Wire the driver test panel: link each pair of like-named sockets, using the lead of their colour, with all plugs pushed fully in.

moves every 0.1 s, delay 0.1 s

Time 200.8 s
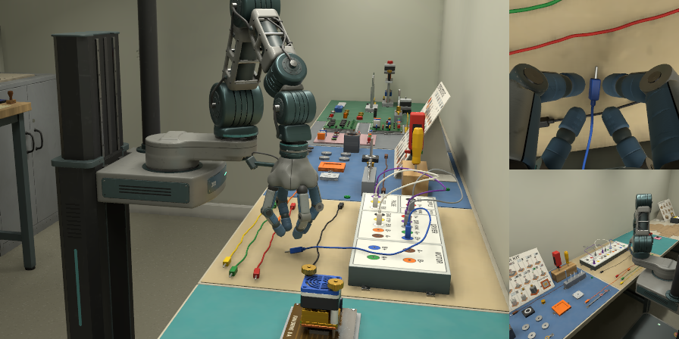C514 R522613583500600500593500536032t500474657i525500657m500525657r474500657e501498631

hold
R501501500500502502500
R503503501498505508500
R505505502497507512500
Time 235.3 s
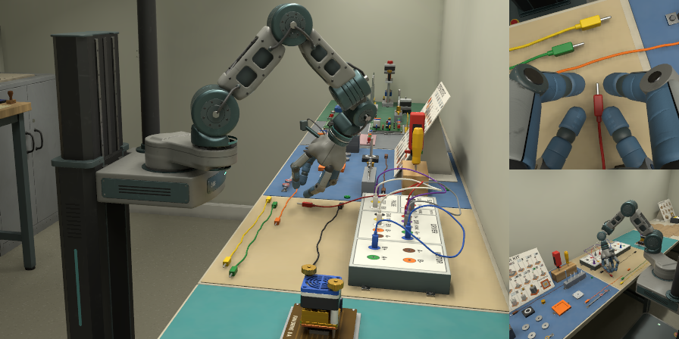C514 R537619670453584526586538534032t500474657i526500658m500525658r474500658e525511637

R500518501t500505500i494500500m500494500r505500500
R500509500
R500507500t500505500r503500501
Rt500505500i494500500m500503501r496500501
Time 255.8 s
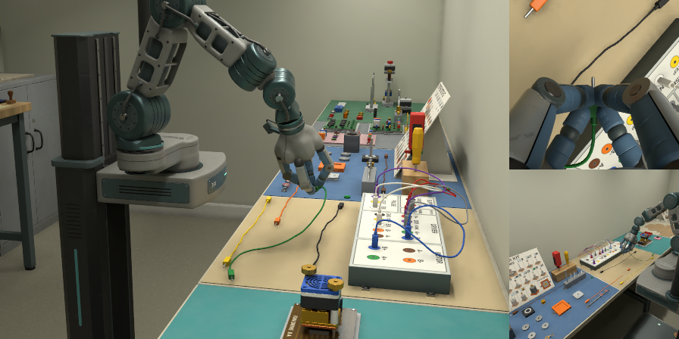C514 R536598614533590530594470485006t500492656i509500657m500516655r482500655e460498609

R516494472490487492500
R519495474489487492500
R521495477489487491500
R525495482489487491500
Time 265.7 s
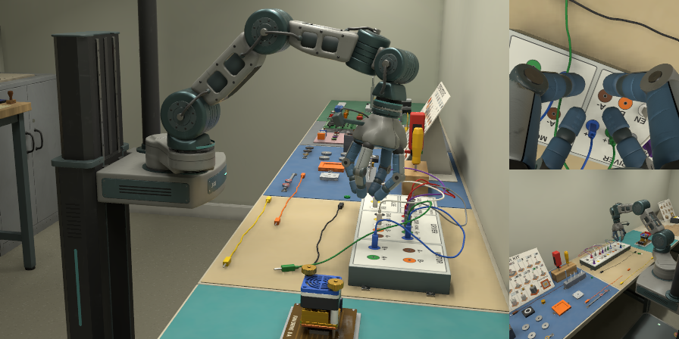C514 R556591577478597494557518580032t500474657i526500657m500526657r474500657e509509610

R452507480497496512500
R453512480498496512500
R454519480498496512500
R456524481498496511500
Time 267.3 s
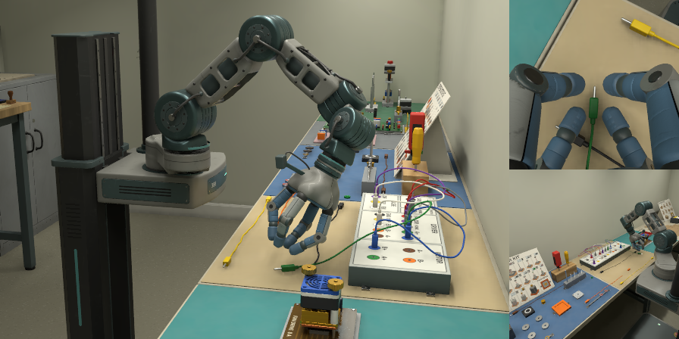C514 R518617560451586488543536583032t500474657i526500657m500526657r474500657e509517599

R502518501t500505500i495500500m500495500r505500500
R501509501
R499507500t500505500
Rt500505500i495500500m500503501r498500501
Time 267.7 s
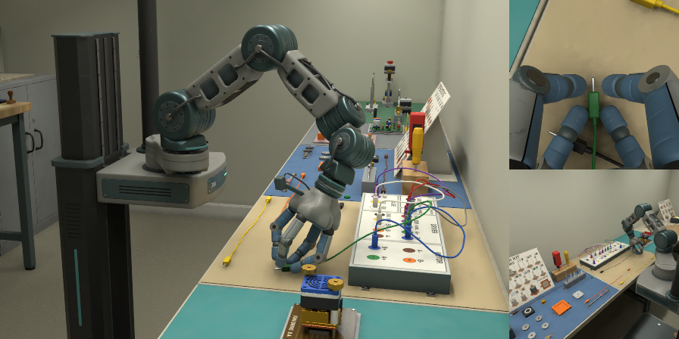C514 R519623561452587491548534581022t500478658i522500657m500520656r480500656e510519598

Rt500505500i495500500
Rt500505500
Rt500505500i495500500m500504502
R499503500t500505500i495500500r496500502
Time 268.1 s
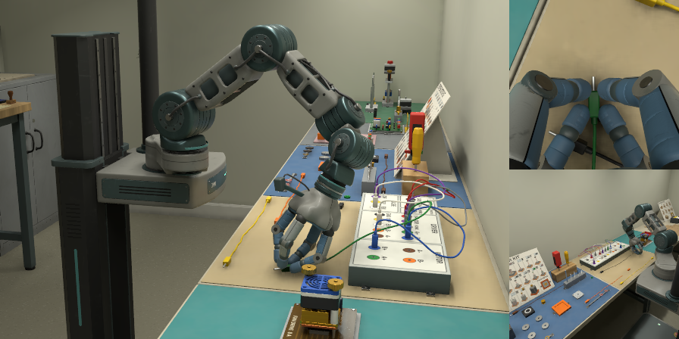C514 R519624560453588491548534581016t500484658i517500657m500519655r481500656e509519598

Rt500505500i495500500
Rt500505500i495500500
Ri495500500
Rt500500499i495500500
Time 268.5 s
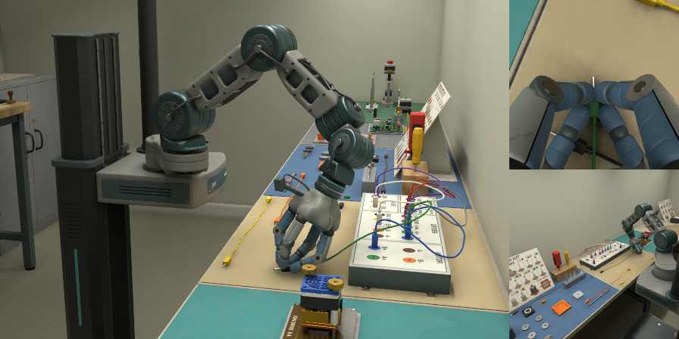C514 R519624560453588491548534581012t500489658i512500658m500520656r480500656e509519598

Rt500503499i498500499m500503502r497500502
Rt500510495i488500493m500492497r508500497
Rt500517491i477500485m500482491r518500491
Rt500521487i470500479m500474485r526500485
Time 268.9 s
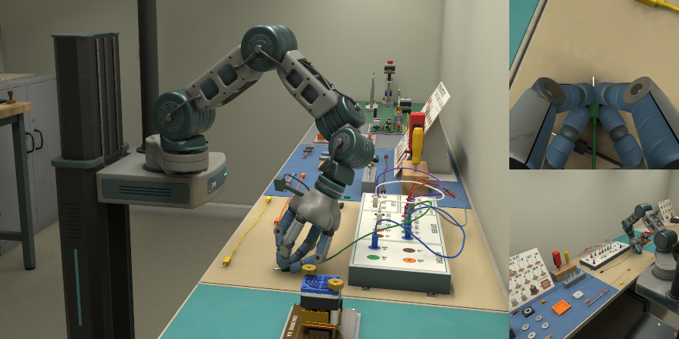C514 R519624560453588491548534581009t500491657i510500657m500518656r482500656e509519598

Ri472500480
hold
R499501500501499499500
R498498499502499494500
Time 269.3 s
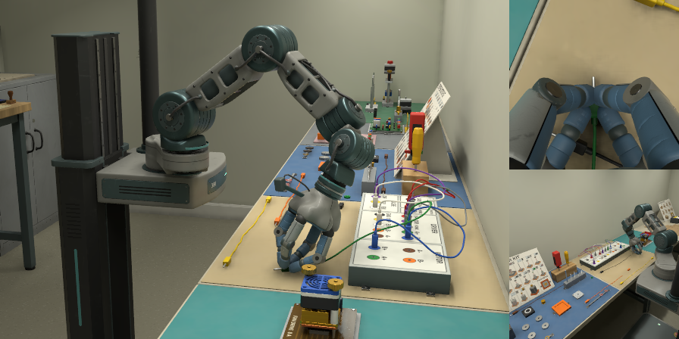C514 R519624560453588491548534581007t500491657i509500657m500518655r483500655e509519598

R497493499502500489500
R497484499503500485500r523500486
R499477499504500482500
R506474498504500481500
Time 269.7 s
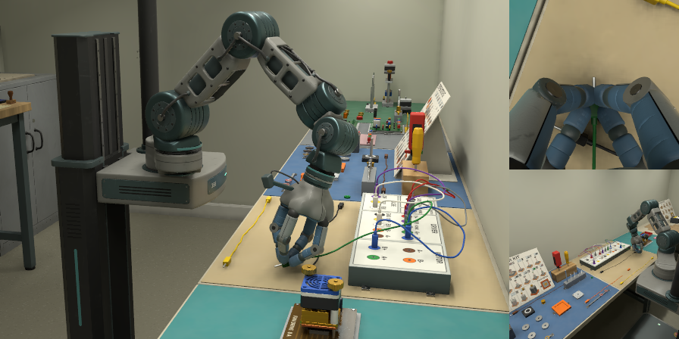C514 R519618560472596494553521582007t500491657i509500657m500518655r483500655e494509597

R512476497504500482500e462484498
R510486498503500489500
R503495498
Rt500517490i476500484m500480488r520500488
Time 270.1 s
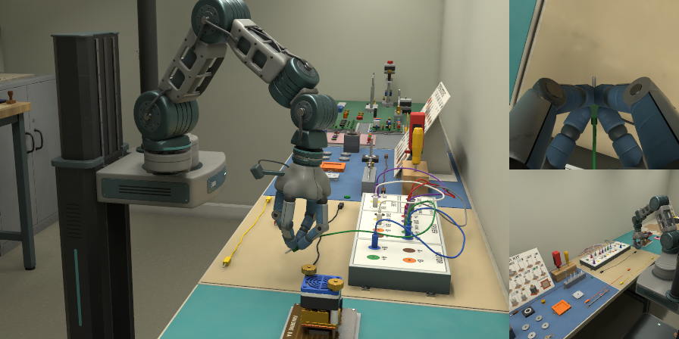C514 R523612559488599498555509583007t500491657i509500657m500518655r483500655e484505596

R500500500t500513492i481500488m500484492r515500492
hold
hold
R503489500500501498500m500484491
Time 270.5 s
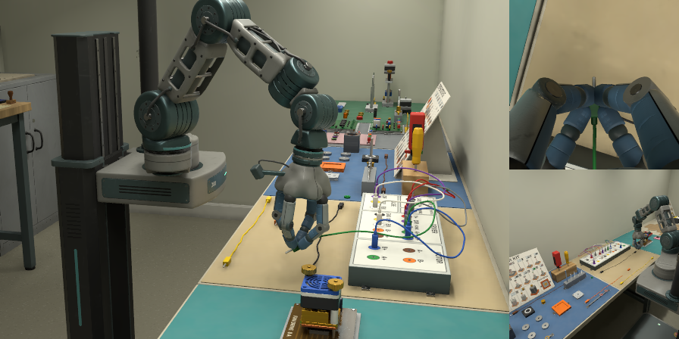C514 R523612559488599498555508583008t500491657i509500657m500518656r482500655e484505596

R506476499499503495500
R514468498498506490500
R522466497498508486500
R527470496498508485500
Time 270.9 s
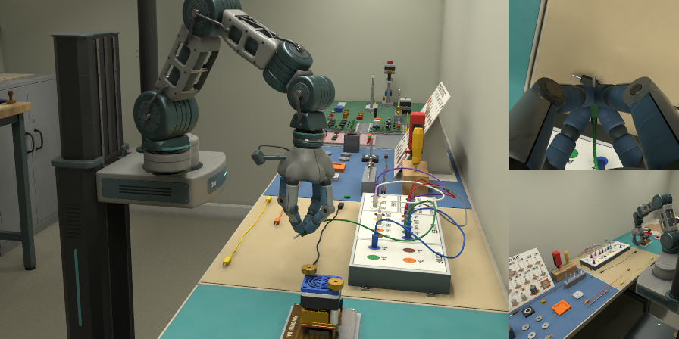C514 R529600559501600496562502578008t500491657i509500657m500518656r482500655e477500600

R527476495499508484500t500516491i478500486m500481489r518500490
R528485495499508484500t500514492i480500487m500483491r516500491
R528491495500509484500t500515491i478500486m500481489r518500490
R528498496500508483500t500517489i475500483m500478487r521500488
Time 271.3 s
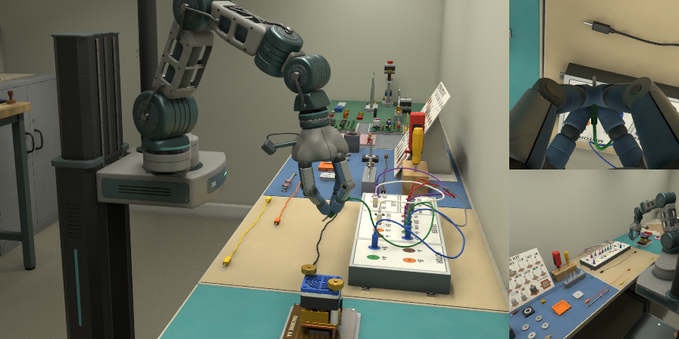C514 R542592556523597493571488570008t500491657i509500657m500518656r483500655e474499600

R528503496500508483500t500519488i473500481m500476485r523500486
R527510496501508483500
R527517496502508483500
R521526497502507485500
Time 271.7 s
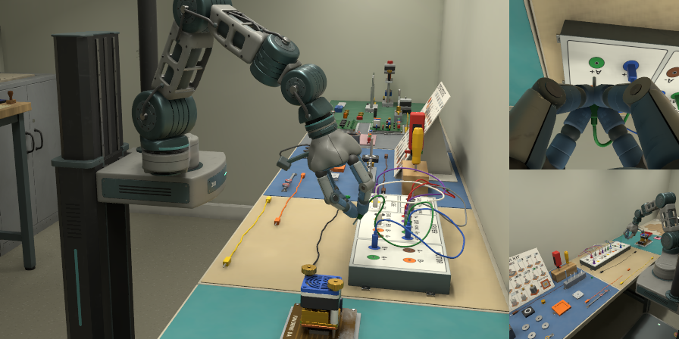C514 R554596555545589490573469561007t500491657i509500657m500518655r483500655e475501597

R514530498501505488500
R507529499500503493500
R502523500500501497500
R499514500t500517490i476500484m500479488r520500489e501508495
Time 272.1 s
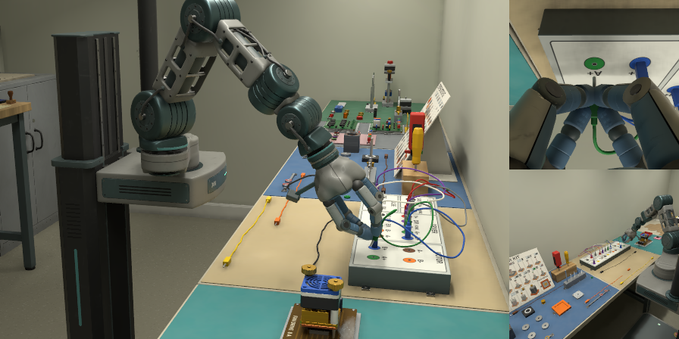C514 R559607554555583489572460557007t500491657i509500657m500518655r483500655e480505593

Rt500513492i481500488m500484491r515500492
hold
hold
hold
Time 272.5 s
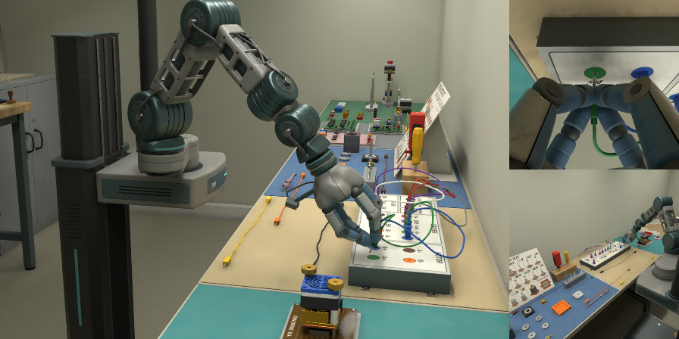C514 R558608554555583489572460557007t500491657i509500657m500518655r483500655e479506592

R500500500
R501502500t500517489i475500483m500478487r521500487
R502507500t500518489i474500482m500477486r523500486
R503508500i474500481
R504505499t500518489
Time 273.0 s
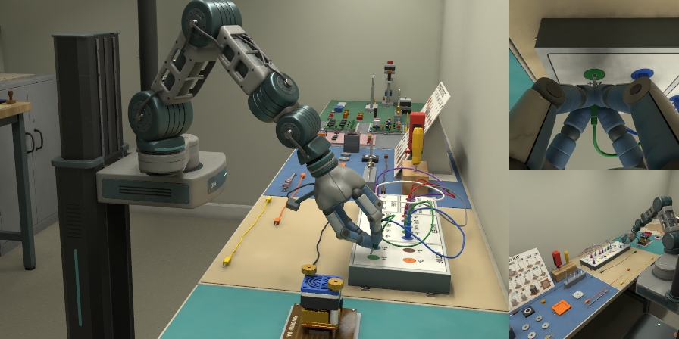C514 R559610554555583489572460557007t500492656i509500657m500518655r483500655e480507592

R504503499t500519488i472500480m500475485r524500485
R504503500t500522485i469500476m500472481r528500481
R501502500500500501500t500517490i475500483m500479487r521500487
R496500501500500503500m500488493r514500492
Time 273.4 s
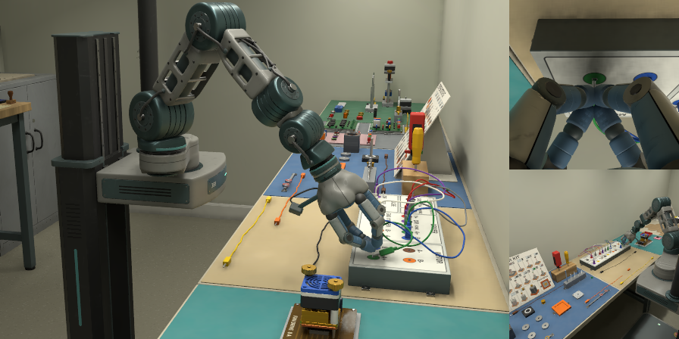C514 R561611554555583489572460557000t500492656i509500657m500509651r489500652e482508591

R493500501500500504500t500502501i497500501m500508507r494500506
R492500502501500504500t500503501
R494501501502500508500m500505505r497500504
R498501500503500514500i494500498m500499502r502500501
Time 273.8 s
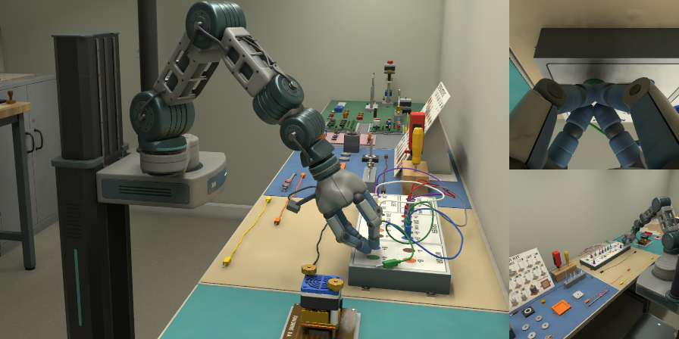C514 R557611554549586490575464556006t500490659i511500659m500515656r485500657e482507592

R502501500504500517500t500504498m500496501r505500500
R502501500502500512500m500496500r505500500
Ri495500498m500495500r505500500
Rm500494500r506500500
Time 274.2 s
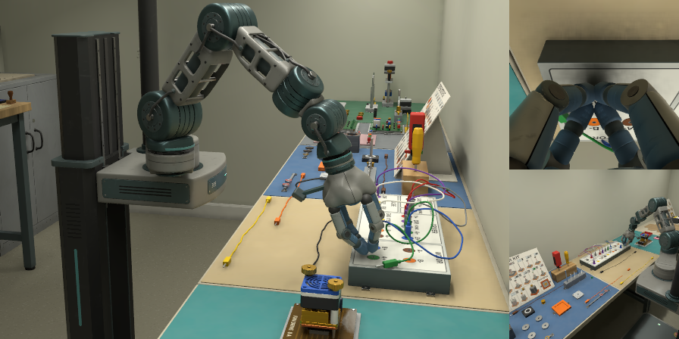C514 R557612554532594493580477555004t500490659i511500660m500513658r487500658e488508592

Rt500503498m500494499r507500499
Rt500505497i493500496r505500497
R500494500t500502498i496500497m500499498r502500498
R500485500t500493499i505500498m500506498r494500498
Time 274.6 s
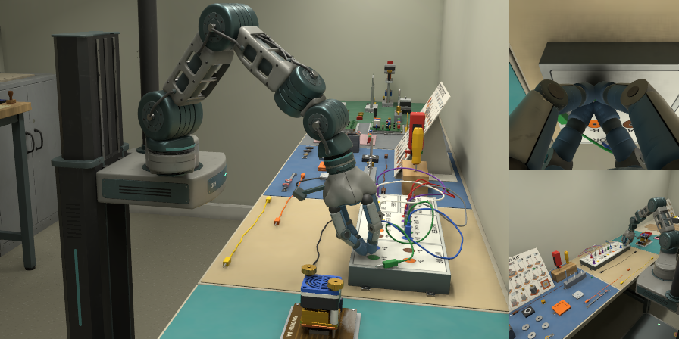C514 R557612554532594493580477555002t500490659i511500660m500511659r488500659e488508593

R502484496500496503500t500485499i514500498m500513499r488500499
R505490491500490507500t500485499i515500498m500513499r488500499
R509495488500486509500i511500499
R509496488500485509500
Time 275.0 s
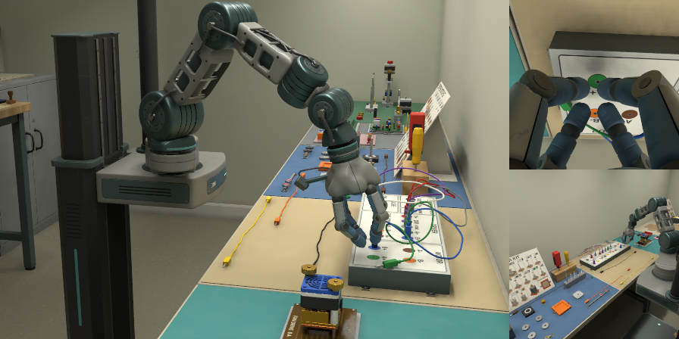C514 R558606552527596496576482563027t500476658i523500657m500522658r478500658e491510591

R509495488499485509500
R509495487499486509500
R510495488499486509500t500501500
R510495488499486509500i499500500
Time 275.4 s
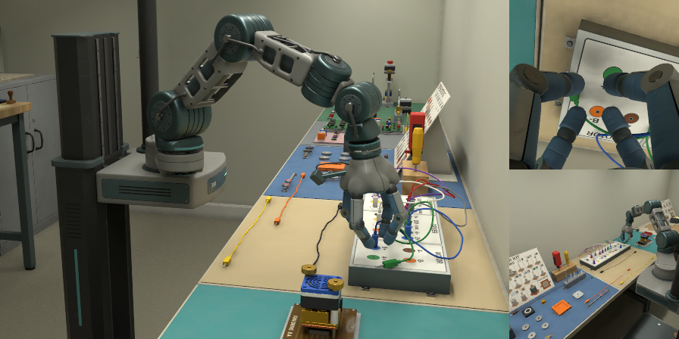C514 R562604547514599500562492578032t500474658i526500657m500525657r475500657e500517588

R510495488499486509500
R509496488499486509500
R507497492499490506500
hold
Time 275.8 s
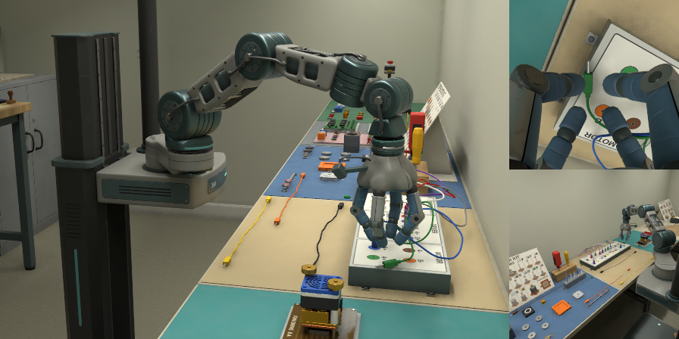C514 R565602542501600501545499589032t500475658i525500657m500525657r475500657e510525586

R500499500500499501500
hold
hold
R500519499499507500500
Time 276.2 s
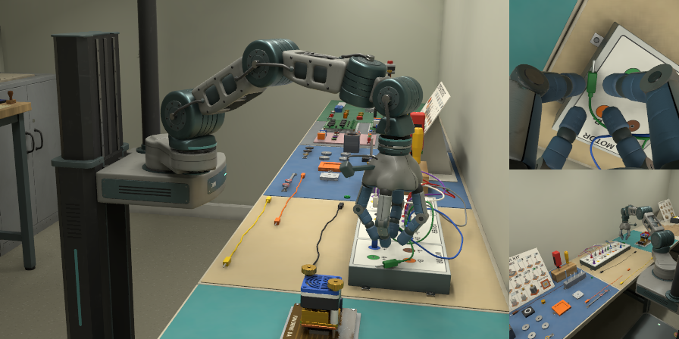C514 R566602541500600501543500590032t500475658i525500657m500525657r475500657e511526586

R499536497499512499500
R499533498499509499500
R499519499t500505500i496500500m500495500r505500500
R500508500
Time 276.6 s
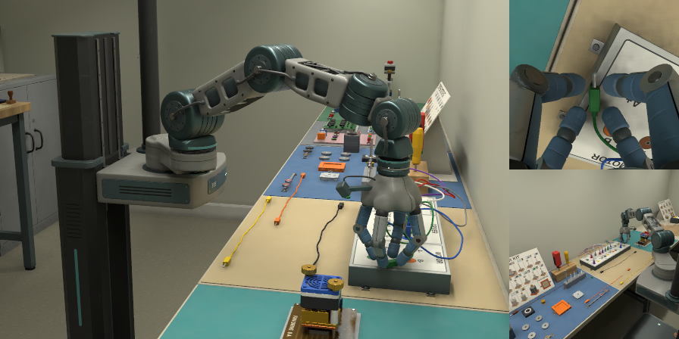C514 R566614541500600500553500585031t500475658i525500657m500525657r475500657e512529585

R500505500t500505500i496500500r505500500
Rt500506500i496500500m500495500r505500500
Rt500505500i496500500r505500500
Rt500506500i496500500m500501500r501500500
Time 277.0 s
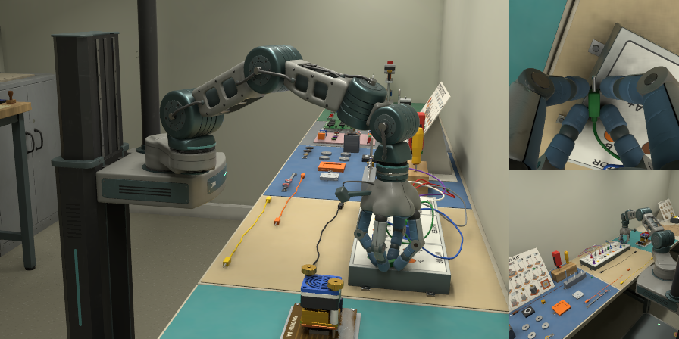C514 R566614541501600499553500585021t500481658i521500657m500521658r480500658e512529585

Rt500504498i496500498m500495498r506500497
R499504499t500511494i485500492m500483492r517500491
Rt500517489i475500485m500473484r527500484
Rt500518489i472500483m500470482r528500483
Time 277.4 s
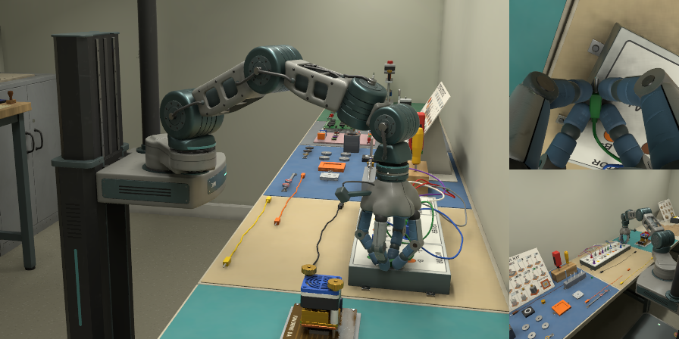C514 R566614541501600499553500585013t500487656i517500656m500519657r484500656e512529585

Ri475500485m500472483
Rt500513492
R500502499t500512493i478501486r525501484
R500500499i478501486r525501484
R498498500500499501500i478501486r525501484
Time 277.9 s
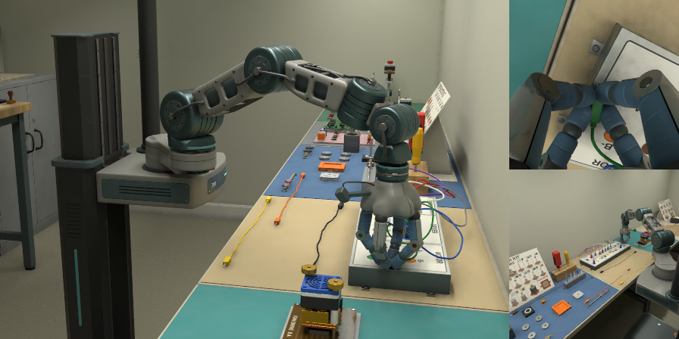C514 R566614541501600500553500585012t500489654i515500655m500520657r485500656e512529585

R492496503500494501500i478501486m500471482r525501484
R485496507500488500500t500506497i485502492m500476487r518502490
R482497509500485500500i486502492m500477487r517502490
R482499509500484500500i486502492m500476486r517502490
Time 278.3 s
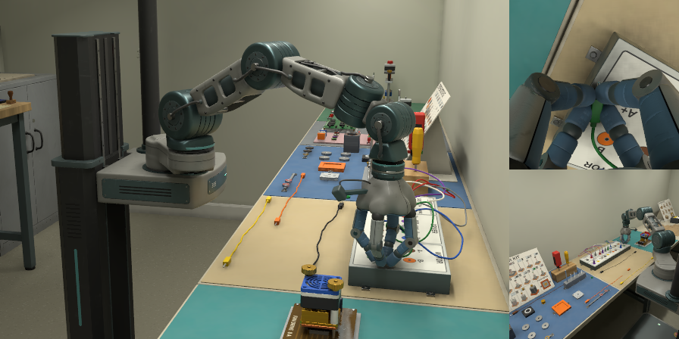C514 R561613542500600500543500590012t500489655i515500655m500520657r485500656e507524586

R483499509500484500500i486503492r517503490
R482499509500484500500t500507496i485503491m500474485r519503489e483489503
R482500509500484500500t500509495i482503489m500472482r521503487e483491503
R484501508500485500500t500511494i479503487m500469480r524503485e486491503
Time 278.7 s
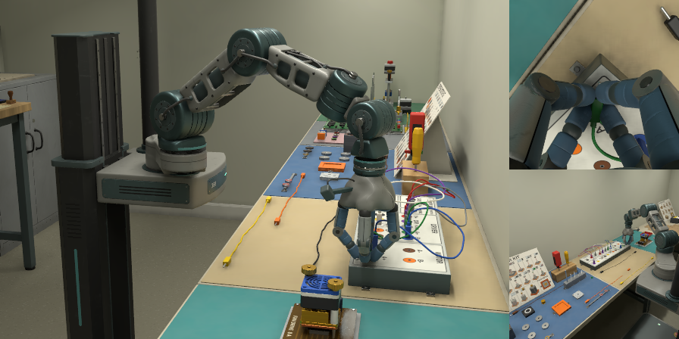C514 R554613546501600499520501598012t500489655i515500655m500520657r485500656e500519588

R490503505500491501500t500509495i481504489m500471482r522504487e492496502
R496505502t500505498i489503495m500480490r514503493
R500504500t500501499i496501498m500493497r505501498
Rt500499500i501500500m500501500r499500500
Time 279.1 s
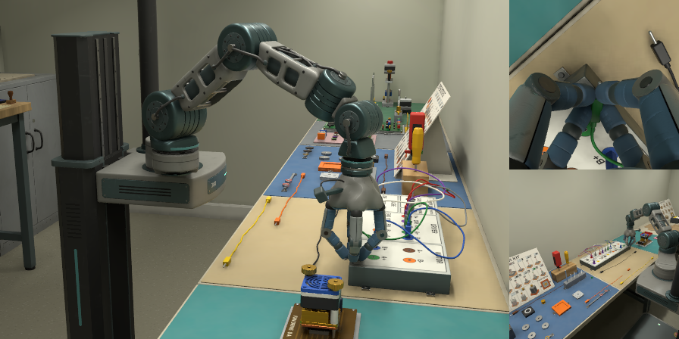C514 R550614548500600499509501600013t500488655i515500655m500520657r485500656e498518588

Rt500497500i503500500m500503500r497500500
Rt500495500i505500500m500505500r495500500
Rt500489501i509500501m500507500r492500500
Rt500490502i507500502m500508501r492500501
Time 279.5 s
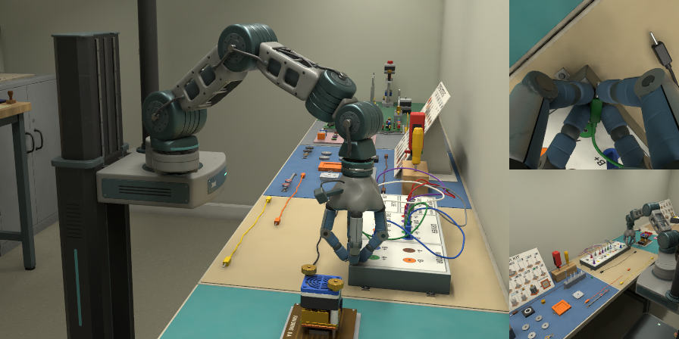C514 R550614548500600499509501600019t500484655i519500655m500522657r480500656e498518588

Rm500508501
Rt500497501m500507501r497500501
Ri501500501m500506501
hold
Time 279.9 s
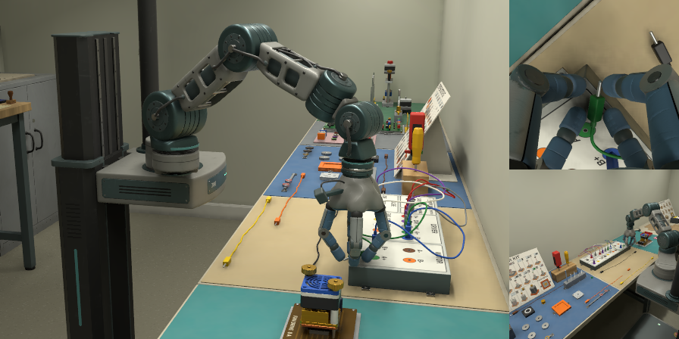C514 R550614548500600499509501600034t500475657i525500657m500528657r475500657e498518588

hold
Rr498500501
Rm500502501
R500500500m500502502
R500494500t500499500
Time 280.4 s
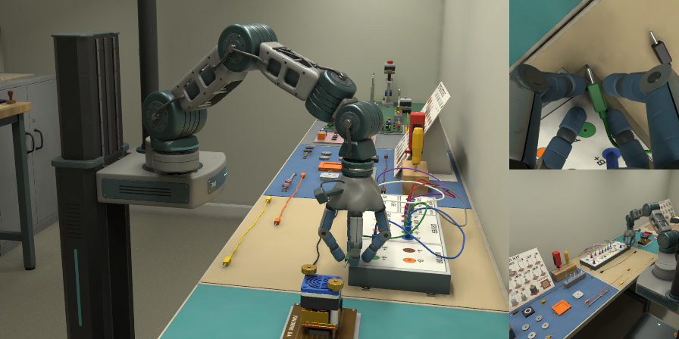C514 R550614548500600499509501600036t500475657i525500658m500530657r475500657e498518588

R500488500m500501501
R501486501495500505500m500496500r501500500
R502487501491500510500m500494499
R505489503489500513500
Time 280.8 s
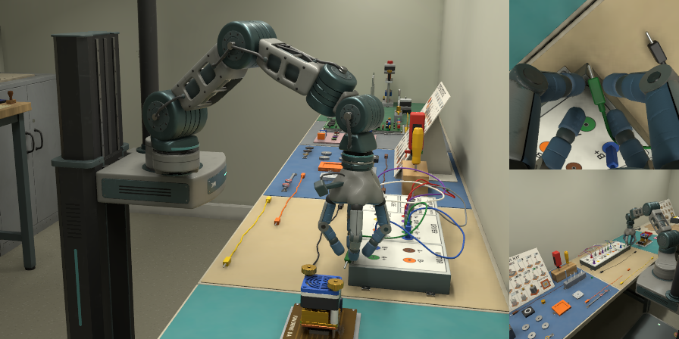C514 R550610548495600495509505599037t500474657i525500658m500530658r474500658e501517592

R503489503489500514500
R503489503488500514500
R503489503488500514500
R503490503488500514500
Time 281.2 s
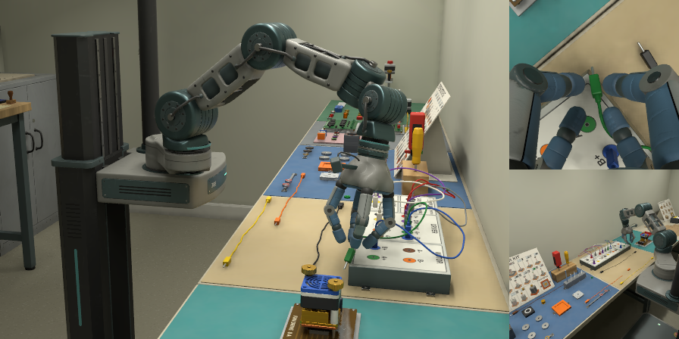C514 R551605548477595480506522597033t500474657i525500658m500526658r475500658e516520601

R502491503489500513500
R501494503493500509500
hold
R498500500
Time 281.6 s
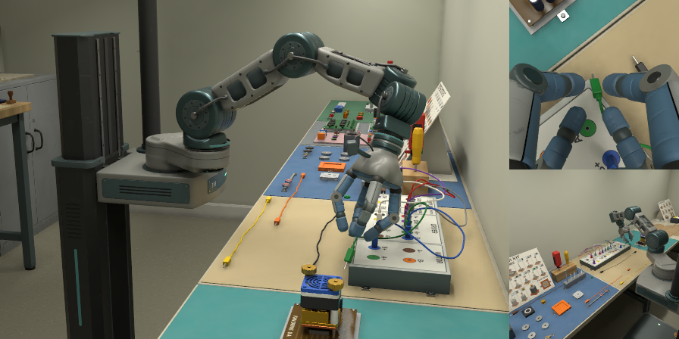C514 R552601549464588469502534594033t500474657i525500658m500526658r475500658e527524607

R499500500499500501500
hold
hold
hold
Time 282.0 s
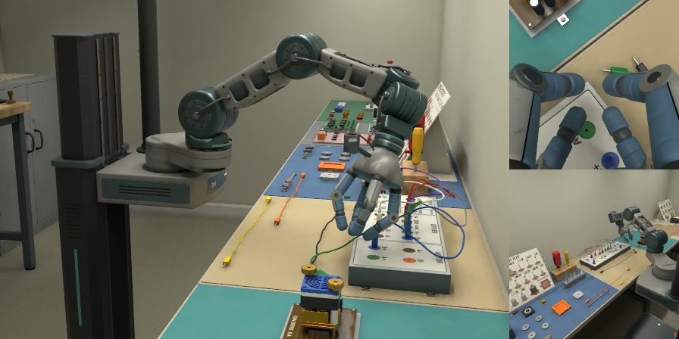C514 R551601549463587468502535594033t500474657i525500658m500526658r475500658e528524607

hold
R500488501
R500476500500501500500e508491510
R499473501497506497500e505487511
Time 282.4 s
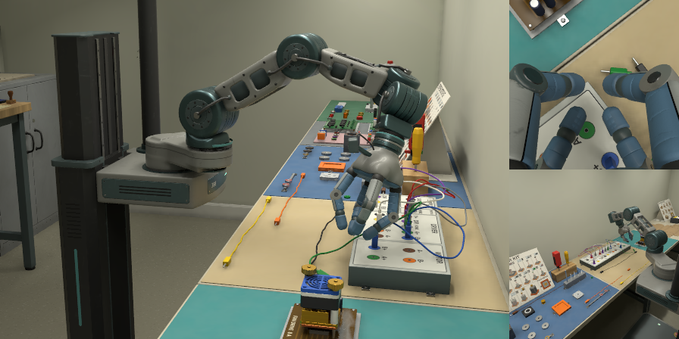C514 R551598549463588468502535594033t500474657i525500658m500526658r475500658e529522609

R498479503495511494500e497486508
R495488501494514493500
R495496501493515492500
R496500502493516492500
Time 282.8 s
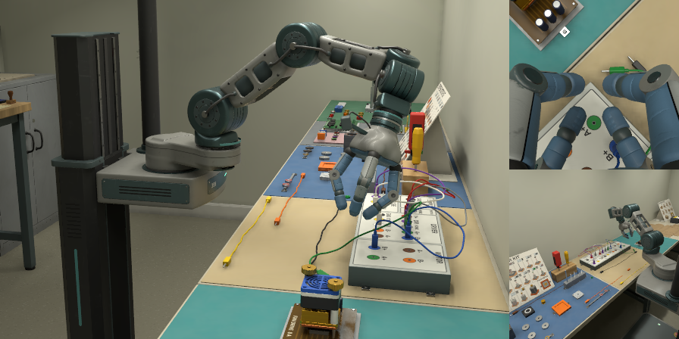C514 R550591549466588468520540589033t500474657i525500658m500526658r475500658e525516611

R495501503494516491500
R496501503494516491500
R496501503494516491500
R497501502495516491500
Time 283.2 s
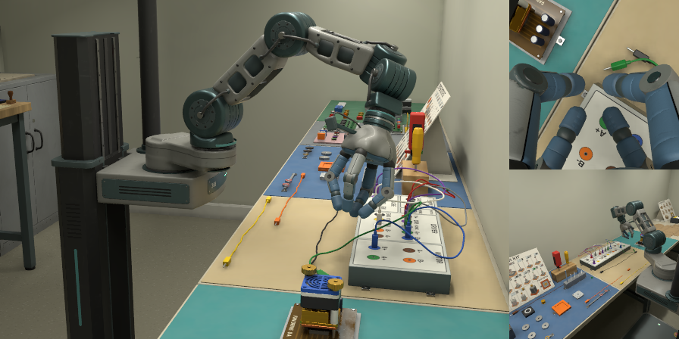C514 R548591551469589467546545577033t500474657i525500658m500526658r475500658e519511611

R497500502495516491500
R496500502495516491500
R497501503495516491500
R497501502495516490500
